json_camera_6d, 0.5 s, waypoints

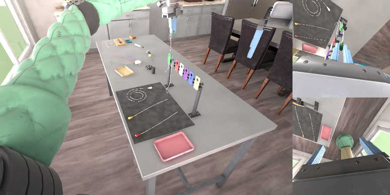R 342 -104 399, 1 78 62, 84 33 -43, 110. L 153 -387 879, 12 80 59, 81 -42 41, 12. Camera 657, 0 -78 -62
{"right": {"position": [0.342, -0.104, 0.399], "rotation": [0.541, -0.525, 0.657, 0.841, 0.332, -0.426], "gripper": 0.110}, "left": {"position": [0.153, -0.387, 0.879], "rotation": [-0.579, -0.423, 0.697, 0.807, -0.423, 0.413], "gripper": 0.012}}

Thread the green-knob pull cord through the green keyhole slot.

{"right": {"position": [0.342, -0.104, 0.399], "rotation": [0.540, -0.525, 0.658, 0.842, 0.333, -0.425], "gripper": 0.110}, "left": {"position": [0.160, -0.356, 0.909], "rotation": [-0.720, -0.360, 0.594, 0.691, -0.455, 0.562], "gripper": 0.009}}
